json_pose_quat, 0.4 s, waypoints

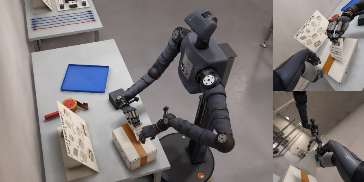R 440 116 214, -18 89 -42, -8 41 91, 0, tips 16 47 122, 21 56 125, 3 55 124, -12 48 119, -28 52 109. L 412 251 231, 0 0 -100, -95 31 0, 23, tips 15 -28 123, 21 -65 125, 4 -67 125, -12 -70 121, -27 -72 109. Base. Camera 758 1209 1648, -19 -68 -71, -97 25 2
{"right": {"position": [0.440, 0.116, 0.214], "rotation": [0.052, 0.083, -0.839, -0.535], "gripper": 0.000, "thumb": [0.016, 0.047, 0.122], "index": [0.021, 0.056, 0.125], "middle": [0.003, 0.055, 0.124], "ring": [-0.012, 0.048, 0.119], "little": [-0.028, 0.052, 0.109]}, "left": {"position": [0.412, 0.251, 0.231], "rotation": [0.001, -0.586, 0.810, -0.002], "gripper": 0.023, "thumb": [0.015, -0.028, 0.123], "index": [0.021, -0.065, 0.125], "middle": [0.004, -0.067, 0.125], "ring": [-0.012, -0.070, 0.121], "little": [-0.027, -0.072, 0.109]}, "base": [0.000, 0.000, 0.000]}

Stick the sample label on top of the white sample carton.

{"right": {"position": [0.432, 0.126, 0.181], "rotation": [0.051, 0.083, -0.844, -0.528], "thumb": [0.019, 0.069, 0.111], "index": [0.019, 0.029, 0.110], "middle": [0.005, 0.043, 0.116], "ring": [-0.012, 0.049, 0.120]}, "left": {"position": [0.406, 0.253, 0.222], "gripper": 0.029, "thumb": [0.015, -0.025, 0.124], "index": [0.021, -0.069, 0.125], "middle": [0.004, -0.069, 0.125], "little": [-0.027, -0.071, 0.109]}}
